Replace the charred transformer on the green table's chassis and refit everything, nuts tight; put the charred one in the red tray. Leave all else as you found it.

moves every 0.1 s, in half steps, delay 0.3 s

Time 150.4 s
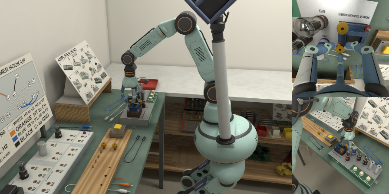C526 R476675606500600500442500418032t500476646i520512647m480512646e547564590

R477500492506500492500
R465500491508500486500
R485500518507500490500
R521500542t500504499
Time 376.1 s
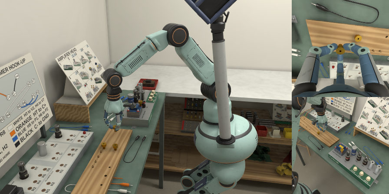C526 R461675540500600500444500417019t500483646i514509647m484509646e532574568

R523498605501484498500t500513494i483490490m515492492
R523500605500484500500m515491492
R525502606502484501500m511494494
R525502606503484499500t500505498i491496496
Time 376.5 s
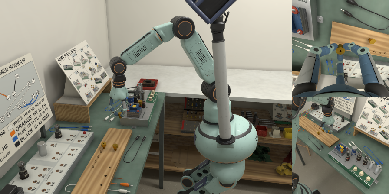C526 R466670561500600499454499411018t500483646i514507646m484509646e541567577

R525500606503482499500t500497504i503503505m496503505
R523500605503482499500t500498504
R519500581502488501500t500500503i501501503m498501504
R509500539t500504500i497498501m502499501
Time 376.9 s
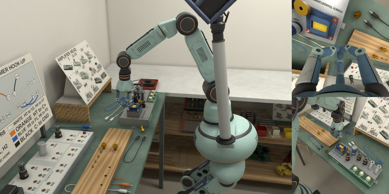C526 R471670584500600499466499406000t500491643i505502643m493504642e546564584

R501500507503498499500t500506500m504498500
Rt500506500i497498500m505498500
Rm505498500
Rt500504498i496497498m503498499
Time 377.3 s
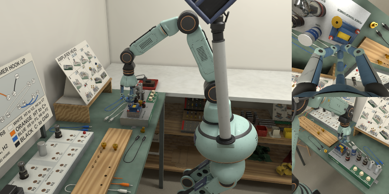C526 R474670598500600499473499404002t500491647i506504647m491505647e549563588

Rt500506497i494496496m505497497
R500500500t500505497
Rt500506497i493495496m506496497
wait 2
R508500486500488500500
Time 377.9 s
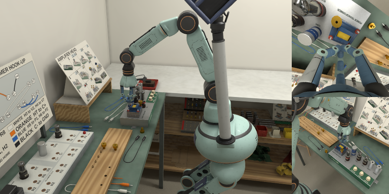C526 R474670598500600500473500404000t500494648i506504648m493505647e549563588

R518500471500472500500t500501498i498498497m502499497
R529502450500454500500t500491499i506503499m494503499
R540502430500436500500t500485499i513507499m489506499
R548502418500428500500t500486500m489506500
R549506415498424499500
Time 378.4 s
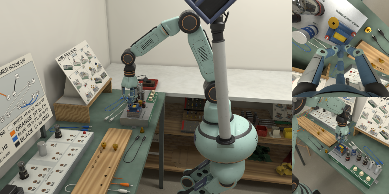C526 R477670593500600500487500401000t500493647i506504647m493505647e551563587

R547522420498426499500t500498500
R540542430498436499500
R528564453498458499500
R513576480498482499500
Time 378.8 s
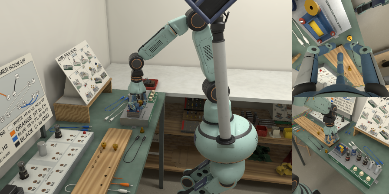C526 R488673574500600500547501412027t500478647i518511647m482511646e559559583

R504566495500494500500
R501542498500498500500
R500520500
hold
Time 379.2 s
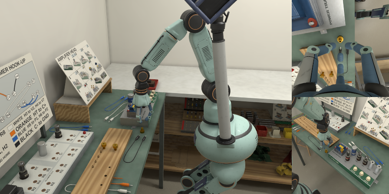C526 R492687567500600500564500423028t500478647i519511647m481511646e552562581

R500500500
hold
R500502500
R500518500
R500534500
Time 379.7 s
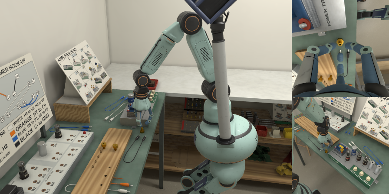C526 R492690567500600500564500423028t500478647i519511647m481511646e550563580

R500538500
R500530500
R500516500
R500506500
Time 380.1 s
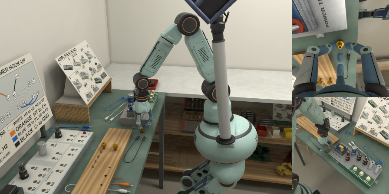C526 R492694567500600500564500423028t500478647i519511647m481511646e547564580

hold
hold
Rt500505500i496497500m504498500
hold
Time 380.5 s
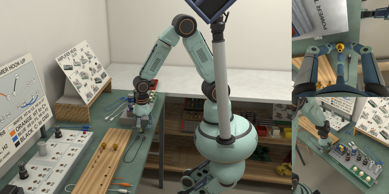C526 R492698567500600500564500423028t500478647i519511647m481511646e544566579

Rt500505500i496497500m504498500
Rt500505500i495497500m504498500
Rt500505500i495497500m504498500
Rt500505500i495497500m504498500
Rt500505500i495497500m504497500
